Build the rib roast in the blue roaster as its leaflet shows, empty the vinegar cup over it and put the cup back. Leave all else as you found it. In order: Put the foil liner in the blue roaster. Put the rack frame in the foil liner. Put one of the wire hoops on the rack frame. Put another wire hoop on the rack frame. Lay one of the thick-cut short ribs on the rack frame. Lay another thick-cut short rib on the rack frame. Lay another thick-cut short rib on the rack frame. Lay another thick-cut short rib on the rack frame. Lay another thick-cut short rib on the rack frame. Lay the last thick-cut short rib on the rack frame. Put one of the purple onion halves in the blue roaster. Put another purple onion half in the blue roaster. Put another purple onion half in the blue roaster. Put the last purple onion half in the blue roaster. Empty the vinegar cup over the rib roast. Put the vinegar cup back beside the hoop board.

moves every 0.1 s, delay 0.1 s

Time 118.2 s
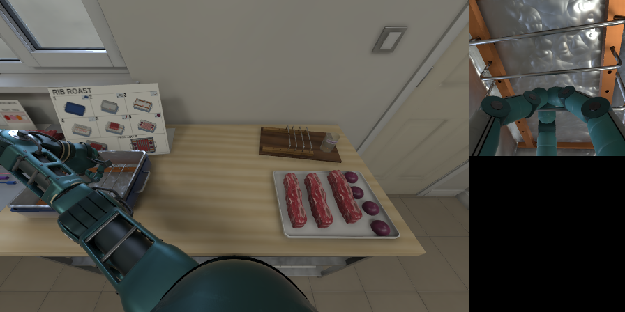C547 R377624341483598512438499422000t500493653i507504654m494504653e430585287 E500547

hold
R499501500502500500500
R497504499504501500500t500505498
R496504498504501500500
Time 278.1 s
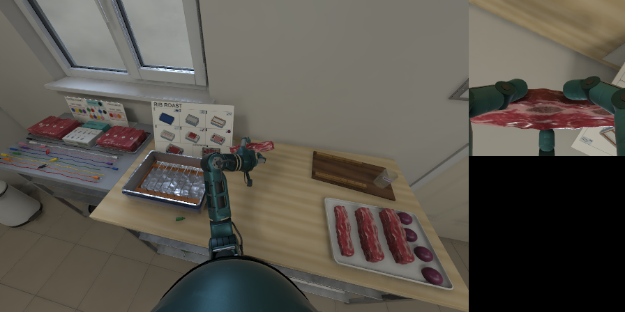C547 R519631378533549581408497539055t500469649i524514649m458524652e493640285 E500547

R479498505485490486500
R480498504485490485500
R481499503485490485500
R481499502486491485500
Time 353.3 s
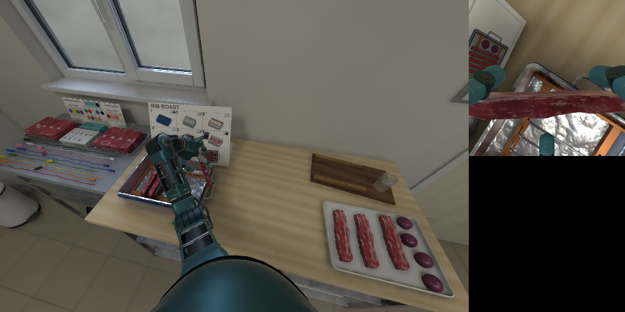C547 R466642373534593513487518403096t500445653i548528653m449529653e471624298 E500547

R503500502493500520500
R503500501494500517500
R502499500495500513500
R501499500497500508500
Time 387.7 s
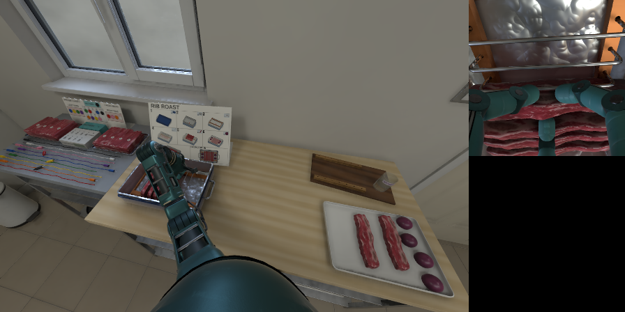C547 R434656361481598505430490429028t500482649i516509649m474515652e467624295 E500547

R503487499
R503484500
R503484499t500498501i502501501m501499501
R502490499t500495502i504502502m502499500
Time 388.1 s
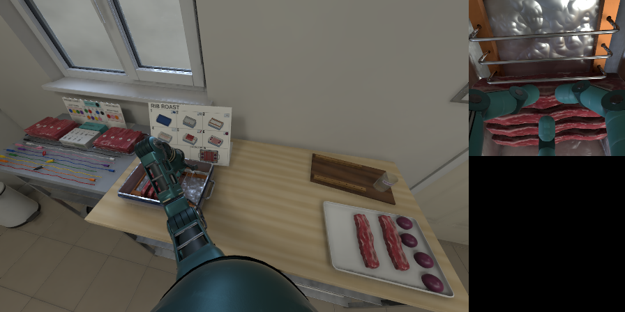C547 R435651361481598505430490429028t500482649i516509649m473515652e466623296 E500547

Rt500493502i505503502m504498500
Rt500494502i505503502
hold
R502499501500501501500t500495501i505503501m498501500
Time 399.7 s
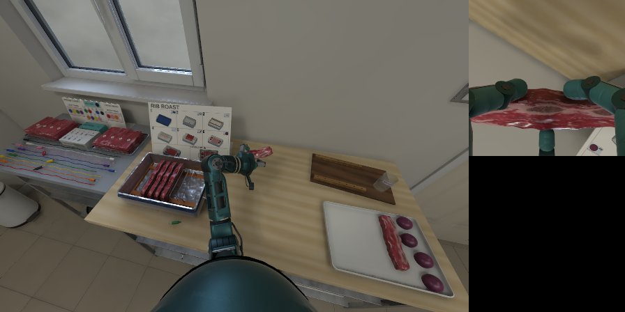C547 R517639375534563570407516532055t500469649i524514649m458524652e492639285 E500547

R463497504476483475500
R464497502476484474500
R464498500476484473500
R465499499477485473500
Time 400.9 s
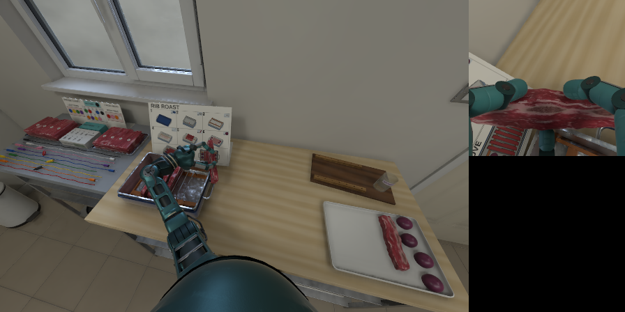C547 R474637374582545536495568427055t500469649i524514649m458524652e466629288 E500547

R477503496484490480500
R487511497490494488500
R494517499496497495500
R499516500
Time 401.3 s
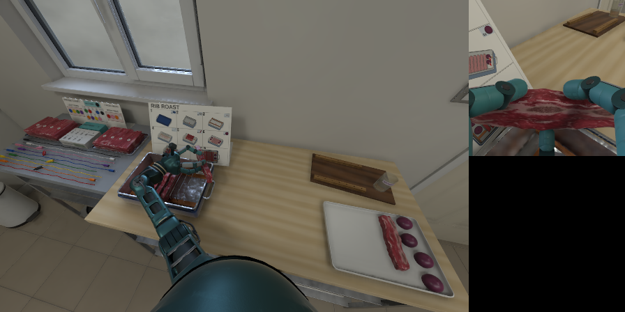C547 R464638373588528540524547415055t500469649i524514649m458524652e462628286 E500547

R500511500500500500500
R501505499
R500503499
hold
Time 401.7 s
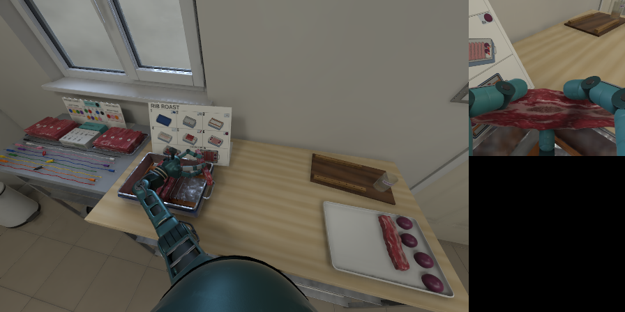C547 R464643373588526540525546415055t500469649i524514649m458524652e462628286 E500547

R501503500
Rm499501500
Rm490506500
Rm486508499
Rt500502500m486508499
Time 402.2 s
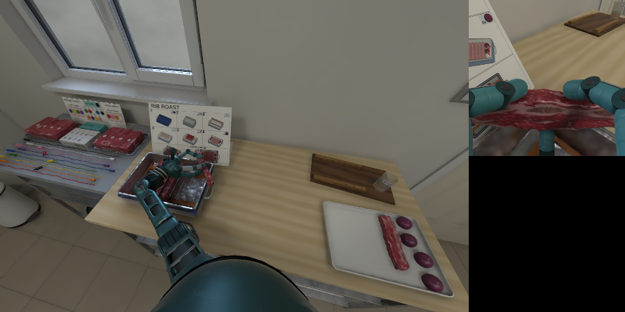C547 R464643373588526540526546415056t500470649i523514649m455526653e462628287 E500547

Ri496498499m498501500
Rt500501500m506497501
hold
hold
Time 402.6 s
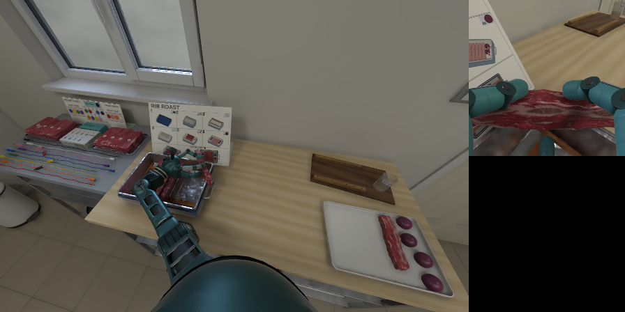C547 R464643373588526540525546415064t500470649i523513649m445532652e462628287 E500547

hold
hold
R500505499i498499500
R498505499t500499500i499500500m499500500
R498505499i501500500m499501500
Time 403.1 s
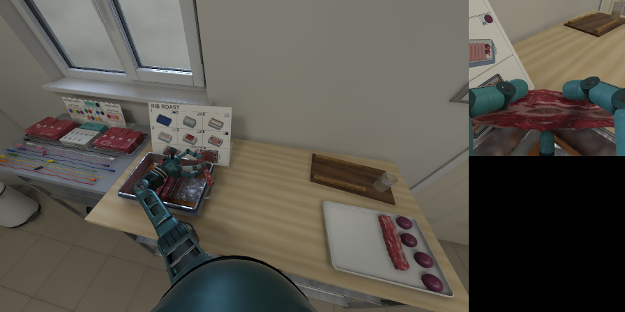C547 R463643373588526540526546415059t500470649i523513649m451528653e462628287 E500547

R499505499t500498500i502501500m498501500
Rt500497500i502501500m497502500
Rt500496500i502501500m496502500
R502506502500500503500t500483502i514508502m492505500
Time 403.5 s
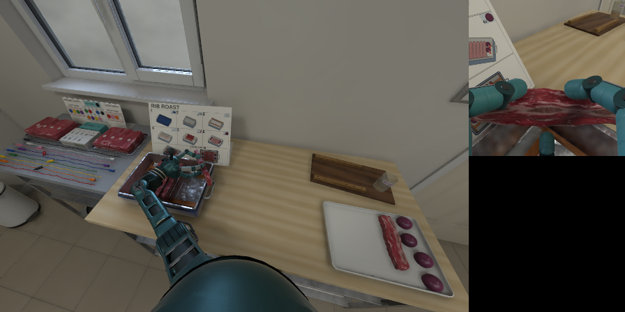C547 R462643372588526540525546415063t500468649i525515649m450529653e461627286 E500547

R503507503500499505500t500474503i525514503m490506500
R504505503497500511500t500473502i527516502m493504499
R504501502493500517500t500487501i518511501
R503499502491500521500t500500501i503502500m494503498
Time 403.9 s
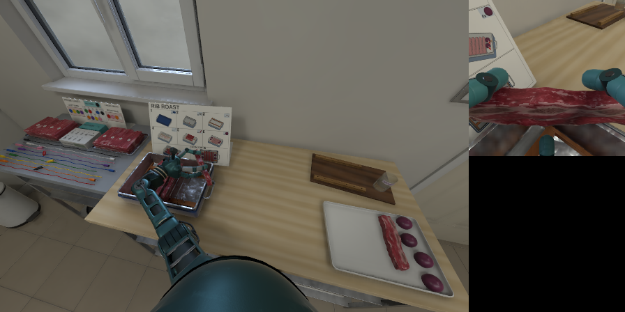C547 R463644373585534540522546414100t500444652i546527652m444532654e462628286 E500547

R503497501490500521500t500505500i496498500m495503498
R502495501490500521500
R503495501490500521500t500502500m499500500
R503495501491500521500m503498500
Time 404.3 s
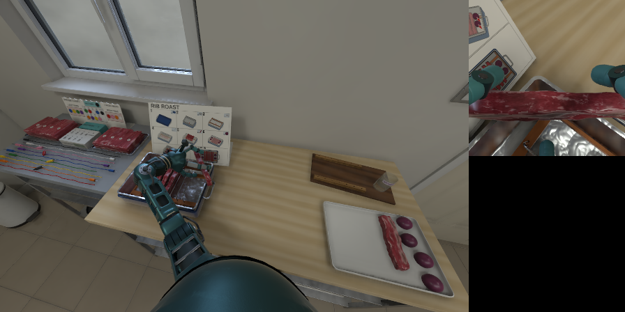C547 R464644373570563533509538408106t500444652i549529652m438536652e465629288 E500547

R503496502491501520500m505497501
R503496502490501520500m505497501
R503497501490500521500m505497501
R503498501490500521500m505497500
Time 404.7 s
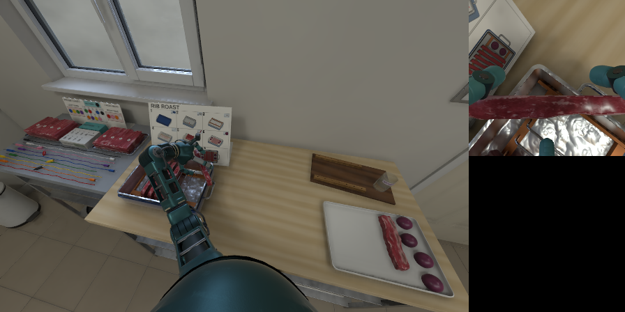C547 R464643374548585522499526403102t500445653i549528652m442534652e469627294 E500547

R503497502490500521500m505497500
R503498502490500520500m504498500
R503499501491500519500m504498500
R503500501492500517500m504498500
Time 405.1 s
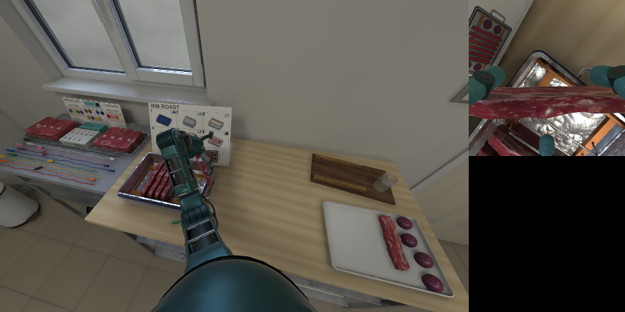C547 R465643374519598509493510401098t500445653i549528652m447530653e475623301 E500547

R502500501494500513500m504498500
R501500500497501507500
hold
R500500500500500500500
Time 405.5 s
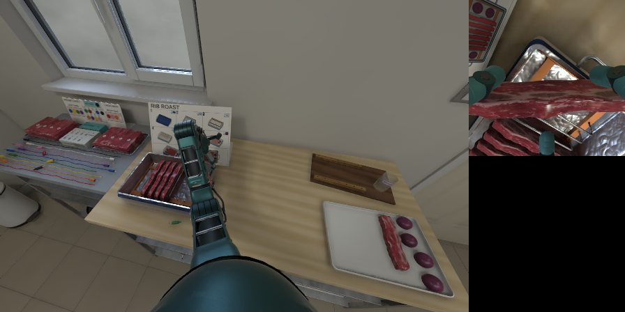C547 R465642374500600500492500400095t500445653i549528652m451528653e480622304 E500547

hold
Rt500501500i497498501m502499500
Rt500507500i492495501m507496500
Rt500511500i489494500m510494500
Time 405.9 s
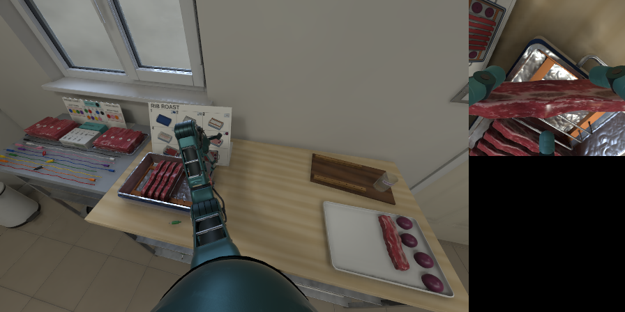C547 R465642374500600500492500400093t500445653i547527652m453527653e481622304 E500547

Rt500512500i490494500m510494500
Rt500512500i490494500m510494500
Rt500512500i490494500m511494500
Rt500512500i489494500m511494500
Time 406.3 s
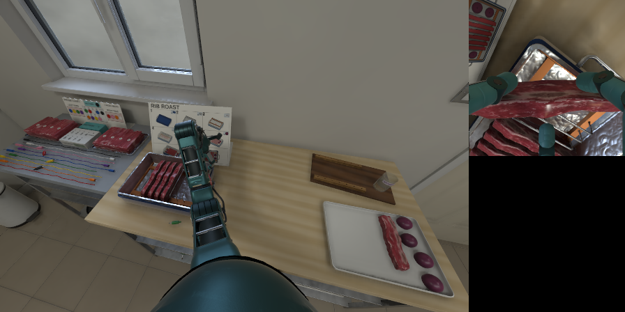C547 R465642374500600500492500400065t500460653i535520653m464521653e481622304 E500547

Rt500513500i489494500m511494500
Rt500513500i489494500m511494500
Rt500513500i489494500m511494500
Rt500503499i497498499m503498499
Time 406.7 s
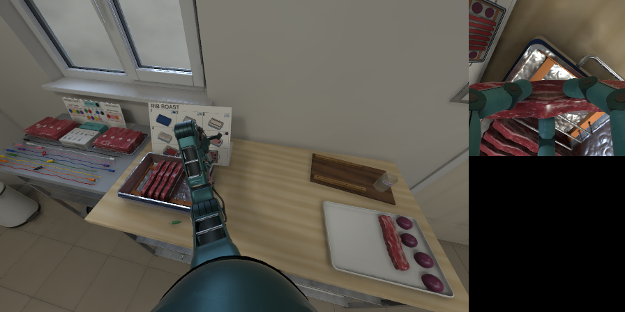C547 R465642374500600500492500400035t500475653i523513653m477513653e481622304 E500547

Rt500504497i494497496m506496496
Rt500507495i490495494m512493493
Rt500508496
Rt500508497i491495496m513492494
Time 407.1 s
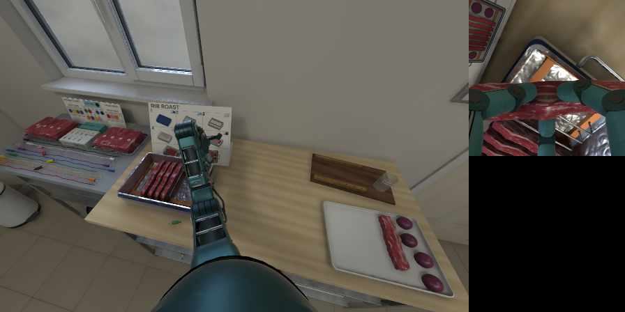C547 R465643374501600500492500400026t500480651i517510650m479512652e481622304 E500547

Ri493496497
hold
Rt500505498m514491493
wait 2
R498490499500502501500i493497497
R495482497500504502500i493498497m514491493
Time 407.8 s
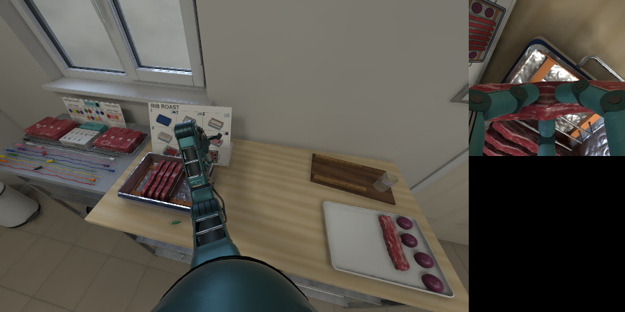C547 R465643374500600500492500400024t500482650i516509650m479512652e481622304 E500547

R490486493499509504500i493498497m514491493
R485494488499514506500i492498497m515490492
R480498486499518507500t500507497i490497496m517489491
R478500485499520507500t500508497i488496495m519488490
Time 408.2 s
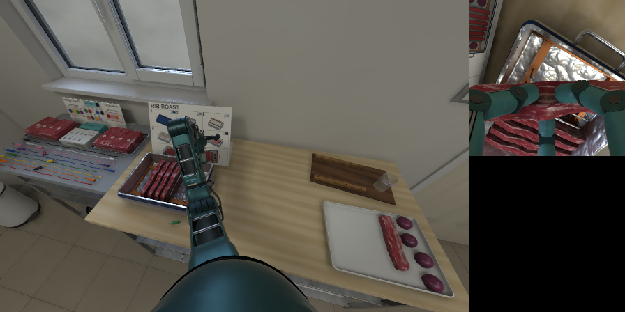C547 R460638370493600500476498403024t500482650i516509650m479512652e478620305 E500547

R478501484499520507500t499509496i488496494m520488489
R479501484499519508500i488496495m520488489
R479501484499519508500t499508496i488496495m520487489
R480501485499519507500t500509496i488493493m518490491
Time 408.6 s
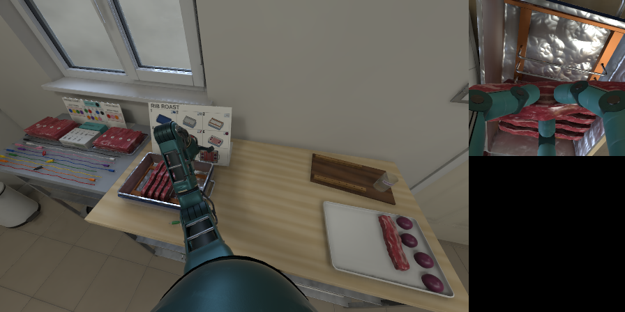C547 R450638364482598502449493414022t500483650i515509650m480512652e474622301 E500547

R484504488499515506500
R488505492499511504500
R494504496499506502500
R498501498
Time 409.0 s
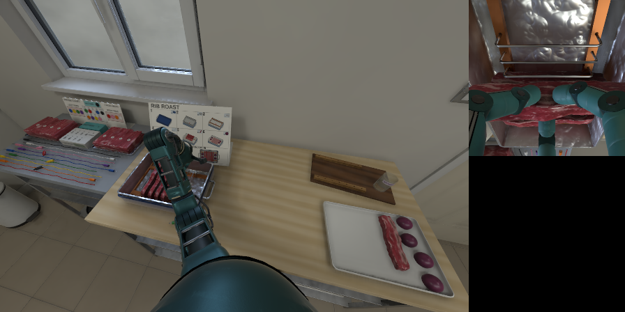C547 R443640359476597506433488426021t500484650i514508649m479512652e471623298 E500547

hold
hold
R504503499501499508500
R508509499503499516500
R510514498504500519500
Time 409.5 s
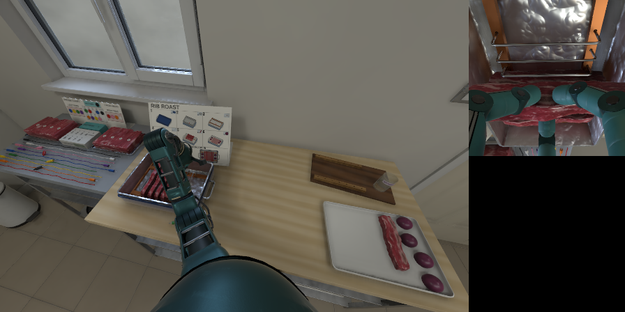C547 R444641359472596506434485426021t500484650i514508649m479512652e472625297 E500547

R509515498504500518500
R505515499503500512500
R501513499502500506500
R498510500
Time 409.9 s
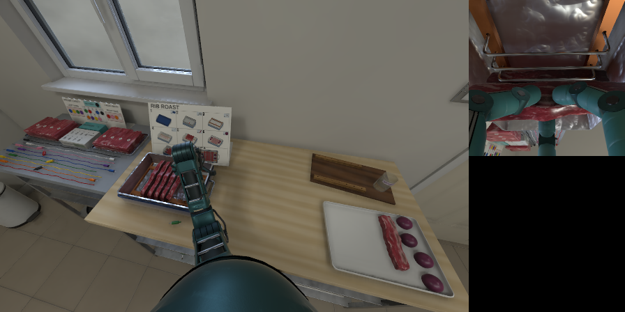C547 R446647359450586511439474425021t500484650i514508649m479512652e482634291 E500547

R499507500
R501504500
R503503499
R502502499499500497500
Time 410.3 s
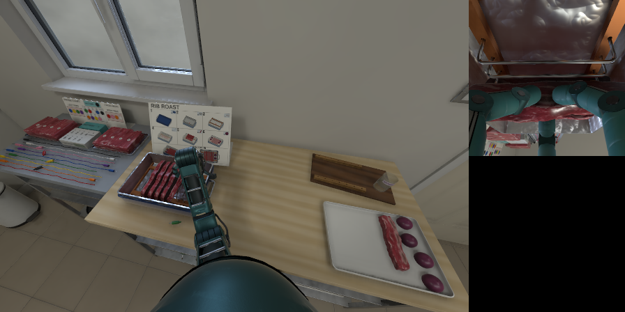C547 R446651359448585511440473425021t500484650i514508649m479512652e484636289 E500547

R500502500498500494500
R496502501497500489500
R493505501497500485500
R491506502497500485500
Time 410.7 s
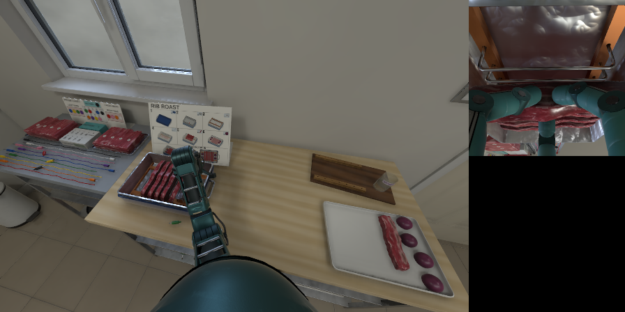C547 R446652359456589509437477426020t500485649i513508649m479512652e481634290 E500547

R492507501497500487500
R493508501497500489500
R494508501498500491500
R496505501499500495500
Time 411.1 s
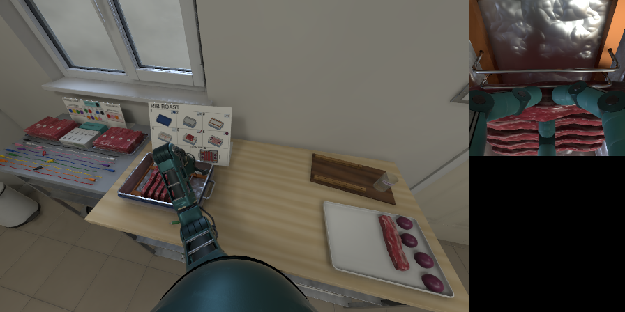C547 R443656359475597505434486426020t500485649i513508649m479512652e474629293 E500547

hold
hold
R500501500500500500500t500506497
Rt500502498i494497497m514492493
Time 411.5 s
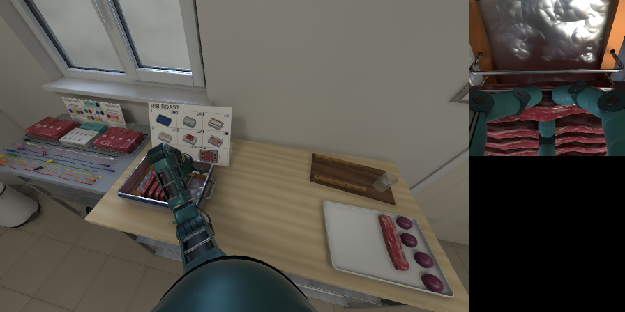C547 R442657360479598504433489426020t500485649i513508649m479512652e472628293 E500547

Rt500494502i503502501m505497498
Rt500489503i509505503m499501500
Rt500488504i510506504
Rt500488504i510506504m499501500
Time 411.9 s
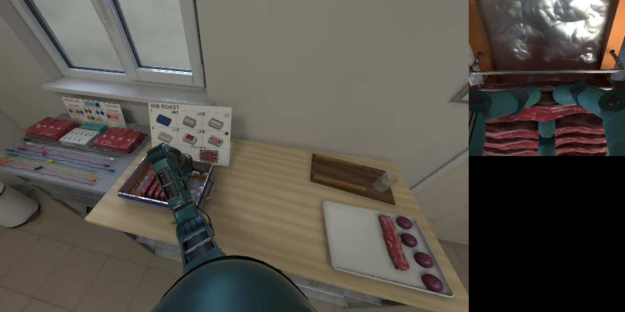C547 R442657360480598504433489426024t500483649i515509649m478513652e472628293 E500547

Rt500490503i509505503
Rt500492502i508505502
R500503500t500493502i507504502
R500501500i506504502
